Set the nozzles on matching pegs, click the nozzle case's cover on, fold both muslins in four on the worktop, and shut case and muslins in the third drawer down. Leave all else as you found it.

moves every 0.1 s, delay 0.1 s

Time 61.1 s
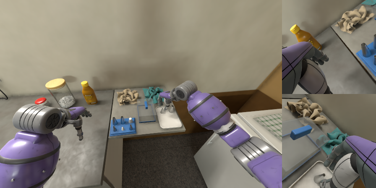C540 R534618359500600499459501591029t515525625i523568626m507569626r490540566e585583277 L435602317500600500510500401096t515512623i521394624m504394625r487393622e422602238 E494540

R500515500
R499511500
R499507499
R500504499
hold
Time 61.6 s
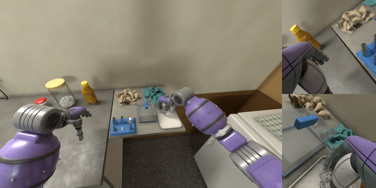C540 R533624359500600500459500591029t515525625i523568626m507569626r490540566e584586275 L435602317500600500510500401096t515512623i521394624m504394625r487393622e422602238 E494540

hold
Rt500505500i500495500m500496500
Rt500507500i500493500m500494500
Rt500507499i500493499m500494499
Rt500506499i500493499m500494499
Rt500505500i500494500m500494500
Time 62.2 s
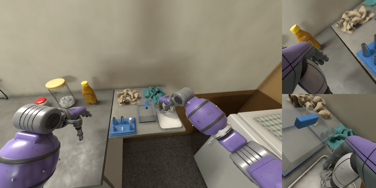C540 R534624359500600500459500591016t515532624i524561625m507563625r490540566e584586275 L435602317500600500510500401096t515512623i521394624m504394625r487393622e422602238 E494540

hold
Rt500499500i500499500m500495500
Rt501503499i500498499m500499499
Rt501508497i499496498m499497498r500500498
Rm499499499r500500497
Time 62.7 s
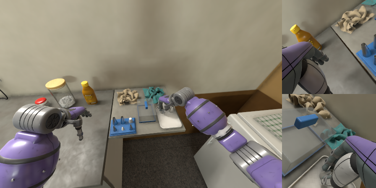C540 R534624359500600500459500591010t515533625i524557626m507558626r490540566e584586275 L435602317500600500510500401096t515512623i521394624m504394625r487393622e422602238 E494540

hold
Rm500498499r500500497
Rt501506499r500500497
hold
Rr500501498
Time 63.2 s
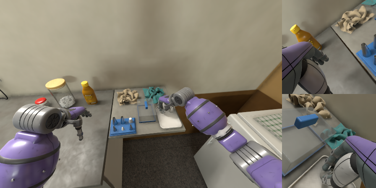C540 R534624359500600500459500591008t515535624i524557625m506558625r490540561e584586275 L435602317500600500510500401096t515512623i521394624m504394625r487393622e422602238 E494540

hold
R500495501m500497499r500501498
R500488500r500501498
R500478500
R500471499t500507498
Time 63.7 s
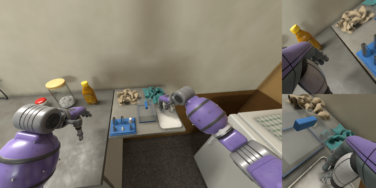C540 R533622359500600500459500591008t515535624i524557625m506558625r490542558e584585275 L435602317500600500510500401096t515512623i521394624m504394625r487393622e422602238 E494540

R498466495
R496468488
R492476476
R489486465
R487492460
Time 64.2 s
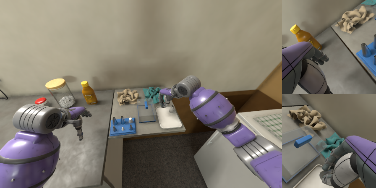C540 R532606353500600500459500591008t514535624i524557625m506558625r490542558e587582277 L435602317500600500510500401096t515512623i521394624m504394625r487393622e422602238 E494540

R484494460500498500500
R478497469499493500500
R472498480499489500500
R467499486499486500500
R465500488500485500500
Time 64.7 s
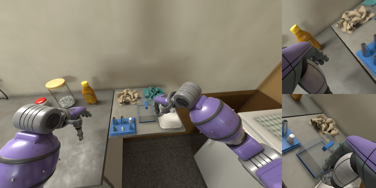C540 R519603335500600500449500586008t514535624i524557625m506558625r490542558e586585274 L435602317500600500510500401096t515512623i521394624m504394625r487393622e422602238 E494540

R466501489500485501500
R467500489500485501500
R467500488500485500500
R465500489500486500500
R463501491500489500500
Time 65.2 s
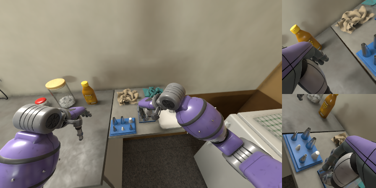C540 R503603329500600500429500570008t514535624i524557625m506558625r490542558e579586278 L435602317500600500510500401096t515512623i521394624m504394625r487393622e422602238 E494540

R461502494500492500500
R457503497500495500500
R457506500
R466515501
R478523500
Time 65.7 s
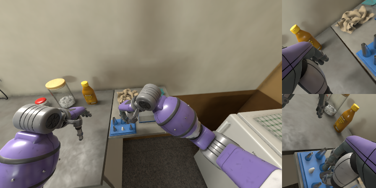C540 R481605326501600500420500560008t514535624i524557625m506558625r490542558e562588284 L435602317500600500510500401096t515512623i521394624m504394625r487393622e422602238 E494540

R490522500
R497517500
R501514500
R501514500
R500512500
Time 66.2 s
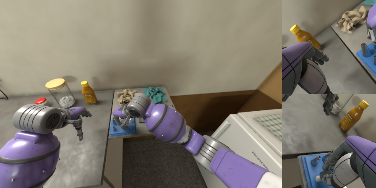C540 R475615326500600500420500560008t514535624i524557625m506558625r490542558e558591282 L435602317500600500510500401096t515512623i521394624m504394625r487393622e422602238 E494540

R500510500
R500508500
R500505500t501505498
R500502500t500502500i500499500m500499500
Rt500499500i500501500m500501500
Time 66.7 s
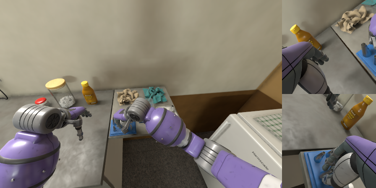C540 R475620326500600500420500561008t514535624i524557625m506558625r490542558e559592280 L435602317500600500510500401096t515512623i521394624m504394625r487393622e422602238 E494540

Rt500499500i500502500m500502500
Rt500498500i500502500m500502500
Rt500498500i500503500m500503500
Rt500495500i500506500m500505500r500500501
Rt501494500i500507500m500506500r500499504
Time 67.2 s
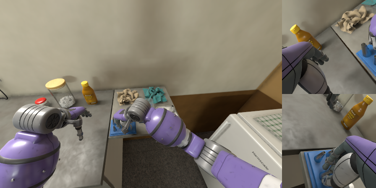C540 R475620326500600500420500561014t514532625i524560625m506562625r490542558e559592280 L435602317500600500510500401096t515512623i521394624m504394625r487393622e422602238 E494540

Rr500499505
Rr500499505
Rr500499504
Rr500499503
hold
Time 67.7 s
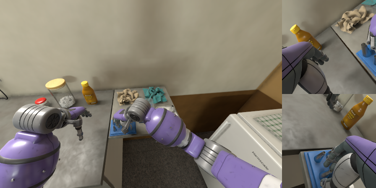C540 R475620326500600500420500561025t515527624i524566625m506567626r490541564e559592280 L435602317500600500510500401096t515512623i521394624m504394625r487393622e422602238 E494540

Rr500500501
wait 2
R500480500
R502461501500501500500t500499500i500501500m500501500
R509462504500504500500
R518477506499508500500t500498500i500502500m500502500
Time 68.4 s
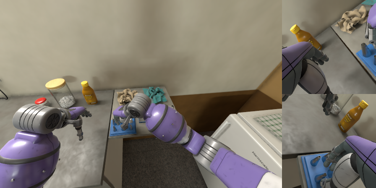C540 R476610327500600501421500562026t515526624i524567625m506567626r490540566e559589284 L435602317500600500510500401096t515512623i521394624m504394625r487393622e422602238 E494540

R526487510499512500500i500502500m500502500
R531494513500514500500t500498500i500502500m500502500
R534498513500514500500t500497500i500503500m500503500
R536498513500513500500
R539499511500509500500e528495494
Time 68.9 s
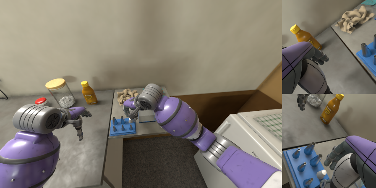C540 R489605332500600500435500576031t514524624i524570625m506570626r490540566e565589282 L435602317500600500510500401096t515512623i521394624m504394625r487393622e422602238 E494540

R543500510
R546500509
R549500509
R548500509
R546501510
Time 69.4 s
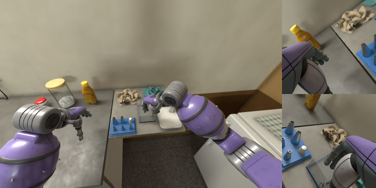C540 R513604337500600500442500581034t514522624i524571625m506572626r490540566e583585277 L435602317501600500510500401096t515512623i521394624m504394625r487393622e422602238 E494540

R543502517
R539503525
R537502531
R534503532
R534504533
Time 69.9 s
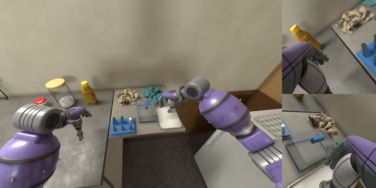C540 R535605348500600500441500581034t514522624i524571625m506572626r490540566e594579273 L435602317500600500510500401096t515512623i521394624m504394625r487393622e422602238 E494540

R531507530
R522519522
R512531512
R504529504
R501521500
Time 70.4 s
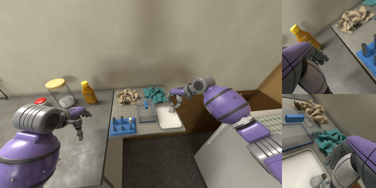C540 R549615361500600500441500581034t514522624i524571625m506572626r490540566e593578276 L435602317500600500510500401096t515512623i521394624m504394625r487393622e422602238 E494540

R500515499
R500511500
R500508500
hold
R500501500
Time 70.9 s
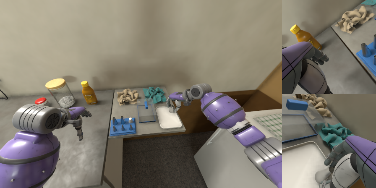C540 R549621361500600500441500581034t514522624i524571625m506572626r490540566e592580275 L435602317500600500510500401096t515512623i521394624m504394625r487393622e422602238 E494540

R500500500500501500500t501504500i500497500m500497500
Rt501506500i500495500m500494500
Ri500495500
Rt500505500i500495500m500494500
Rt500504500i500495500m500494500
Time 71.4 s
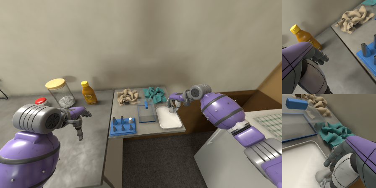C540 R549622361500600500442500582025t515527624i524567625m506567626r490540566e592580275 L435602317500600500510500401096t515512623i521394624m504394625r487393622e422602238 E494540

Rt500504500i500495500m500494500
Rt500504500i500495500m500494500
Rt500501499i500499499m500499499
Rt500506498i499498499m500498498r500500499
Rt501509497i499497499m500497498r500500497
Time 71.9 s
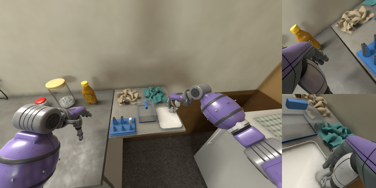C540 R549622361500600500442500582017t515530625i524562625m506561626r490540566e592580275 L435602317500600500510500401096t515512623i521394624m504394625r487393622e422602238 E494540

Rm500497499
Rt501507499r500500497
Rt500506499r500500497
hold
Rr500500497
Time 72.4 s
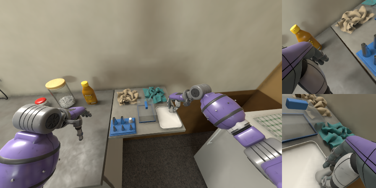C540 R549622361500600500442500582015t515531624i524562626m506561625r490540562e592580275 L435602317500600500510500401096t515512623i521394624m504394625r487393622e422602238 E494540

R500499500
R500495500
R500488500r500501499
R500478500
R499471499
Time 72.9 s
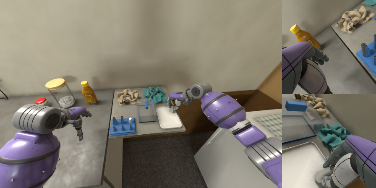C540 R549619361500600500442500582015t515531624i524562626m506561625r490540559e593579275 L435602317500600500510500401096t515512623i521394624m504394625r487393622e422602238 E494540

R496467496t501506498r500501499
R491468491
R482477481
R474488472
R470495467
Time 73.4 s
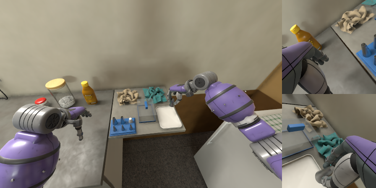C540 R544603355500600500442500582015t515531624i524562626m506561625r490542558e595576275 L435602317500600500510500401096t515512623i521394624m504394625r487393622e422602238 E494540

R469495467
R468495468
R466496470
R462498478
R458499488
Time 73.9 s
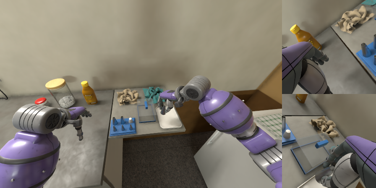C540 R528601340500600500442500582015t515531624i524562626m506561625r490542558e594580273 L435602317500600500510500401096t515512623i521394624m504394625r487393622e422602238 E494540

R455499494
R454499496
R454500497
R455501498
R456502502
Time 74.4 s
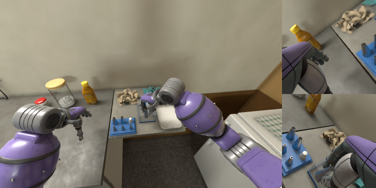C540 R505601336500600500442500582015t515531624i524562626m506561625r490542558e577585281 L435602317500600500510500401096t515512623i521394624m504394625r487393622e422602238 E494540

R459506508
R467516509
R478524508
R490524504
R498518501
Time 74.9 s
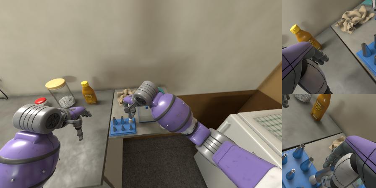C540 R485608339500600500442500582015t515531624i524562626m506561625r490542558e560588285 L435602317500600500510500401096t515512623i521394624m504394625r487393622e423602238 E494540

R501515500
R501514500
R500511501
R500509501
R500507500
